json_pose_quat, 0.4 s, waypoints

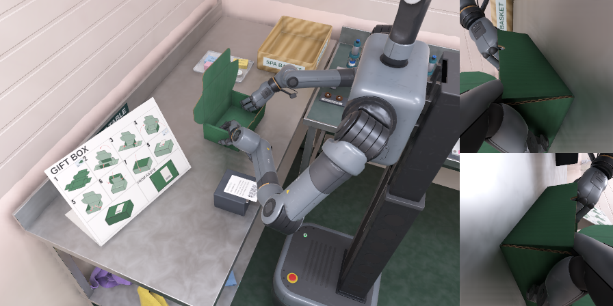R 520 -263 29, 71 -14 -69, 18 98 -2, 4, tips 14 35 123, 24 54 124, 6 55 123, -13 56 120. L 541 -41 32, 73 -1 -68, 2 100 0, 16, tips 17 -31 123, 25 -61 124, 6 -67 124, -14 -60 121. Base. Camera 124 924 1099, 25 -63 -74, -93 -37 0
{"right": {"position": [0.520, -0.263, 0.029], "rotation": [0.394, 0.080, 0.915, -0.044], "gripper": 0.004, "thumb": [0.014, 0.035, 0.123], "index": [0.024, 0.054, 0.124], "middle": [0.006, 0.055, 0.123], "ring": [-0.013, 0.056, 0.120]}, "left": {"position": [0.541, -0.041, 0.032], "rotation": [0.399, 0.011, 0.917, -0.003], "gripper": 0.016, "thumb": [0.017, -0.031, 0.123], "index": [0.025, -0.061, 0.124], "middle": [0.006, -0.067, 0.124], "ring": [-0.014, -0.060, 0.121]}, "base": [0.000, 0.000, 0.000]}

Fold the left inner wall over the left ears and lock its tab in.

{"right": {"position": [0.520, -0.261, 0.022], "rotation": [0.403, 0.070, 0.912, -0.034], "gripper": 0.000, "thumb": [0.021, 0.072, 0.103], "index": [0.023, 0.037, 0.115], "middle": [0.006, 0.052, 0.122], "ring": [-0.014, 0.055, 0.119]}, "left": {"position": [0.542, -0.041, 0.019], "rotation": [0.406, 0.008, 0.914, 0.001], "gripper": 0.000, "thumb": [0.019, -0.061, 0.110], "index": [0.024, -0.044, 0.117], "middle": [0.006, -0.059, 0.121], "ring": [-0.014, -0.056, 0.120]}, "base": [0.000, 0.000, 0.002]}
